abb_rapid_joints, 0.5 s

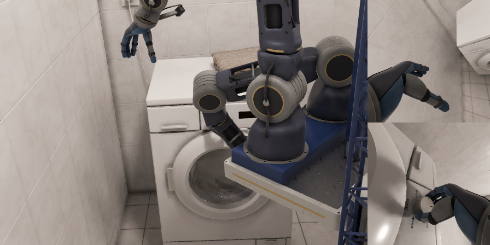R joints -40 99 -20 109 61 -106 -30, 663 -138 759, 71 -71 0, 61 61 50, 38, tips 13 15 105, 18 65 105, 3 65 105, -10 60 102. L joints 15 -3 -3 125 26 25 -39, 599 223 1124, 0 0 -100, -100 0 0, 81, tips 13 10 103, 18 -89 104, 3 -89 105, -11 -90 102. Torso joints 547. Camera -357 924 1500, 67 -59 -45, -68 -73 -7
T_ROB_R: MoveAbsJ [-39.8,98.6,-20.1,109.1,60.5,-106.2,-29.7], vmax, fine, tool0;
T_ROB_R: g_MoveTo 37.8;
T_ROB_R: Set_thumb [13.3,14.5,104.6];
T_ROB_R: Set_index [17.6,64.6,105.4];
T_ROB_R: Set_middle [2.9,65.3,105.3];
T_ROB_R: Set_ring [-10.3,59.7,102.0];
T_ROB_L: MoveAbsJ [15.4,-3.3,-3.4,124.9,26.4,25.3,-39.5], vmax, fine, tool0;
T_ROB_L: g_MoveTo 80.6;
T_ROB_L: Set_thumb [12.6,10.3,103.3];
T_ROB_L: Set_index [17.8,-89.0,104.3];
T_ROB_L: Set_middle [3.4,-89.5,105.3];
T_ROB_L: Set_ring [-10.6,-90.1,102.1];
Set_torso [547.1];

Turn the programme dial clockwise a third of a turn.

T_ROB_R: MoveAbsJ [-45.3,104.4,-23.5,99.1,79.3,-103.2,-10.8], vmax, fine, tool0;
T_ROB_R: g_MoveTo 22.9;
T_ROB_R: Set_thumb [14.2,40.1,97.6];
T_ROB_R: Set_index [16.9,49.2,102.3];
T_ROB_R: Set_middle [3.2,56.2,103.3];
T_ROB_R: Set_ring [-10.4,59.6,102.0];
